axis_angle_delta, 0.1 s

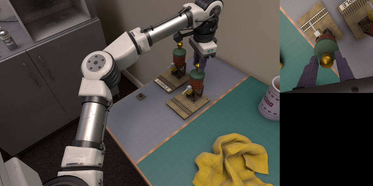R 828 177 197, 0 0 -100, 43 90 0, 33. Base. Camera 335 -157 699, 36 57 -74, 77 -63 -10

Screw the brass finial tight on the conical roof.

position: 0.0 0.0 0.1; rotation: 0.00 0.00 1.00 26.5
base: 0.0 0.0 0.0
